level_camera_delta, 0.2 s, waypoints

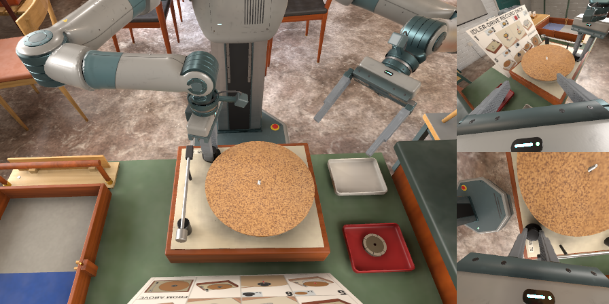R -70 637 478, 0 100 0, -25 0 -97, 30. L 245 520 433, -61 57 -55, -67 0 74, 128. Base. Camera 1514, -3 80 60, 100 4 0

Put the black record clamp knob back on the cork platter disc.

R500481500500492500470 L500500500 B500500500
